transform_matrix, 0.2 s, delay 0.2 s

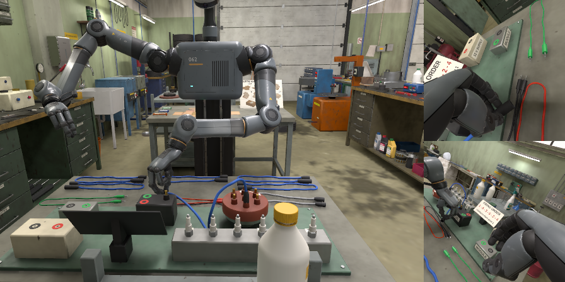R 425 -473 227, 16 38 -91, 81 48 34, 24, tips 17 27 124, 25 67 124, 6 67 124, -13 40 67. L 531 -125 66, 9 8 -99, -69 72 0, 7, tips 16 -35 123, 25 -59 124, 6 -58 124, -13 -41 60. Base. Camera 1361 107 473, -96 -8 -28, -8 100 -1
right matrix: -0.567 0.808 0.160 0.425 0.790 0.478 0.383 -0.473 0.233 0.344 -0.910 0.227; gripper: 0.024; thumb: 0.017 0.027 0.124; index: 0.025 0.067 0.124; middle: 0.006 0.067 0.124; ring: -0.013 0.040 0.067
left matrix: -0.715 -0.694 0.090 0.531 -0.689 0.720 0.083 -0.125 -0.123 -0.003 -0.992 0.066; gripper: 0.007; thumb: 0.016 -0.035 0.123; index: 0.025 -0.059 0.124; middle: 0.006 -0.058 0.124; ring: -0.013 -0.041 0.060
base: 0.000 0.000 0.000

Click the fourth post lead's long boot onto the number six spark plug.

right ring: -0.013 0.040 0.066
left matrix: -0.716 -0.691 0.101 0.532 -0.684 0.723 0.099 -0.124 -0.141 0.002 -0.990 0.073; gripper: 0.000; thumb: 0.021 -0.066 0.108; index: 0.024 -0.043 0.118; middle: 0.006 -0.043 0.116; ring: -0.013 -0.042 0.057
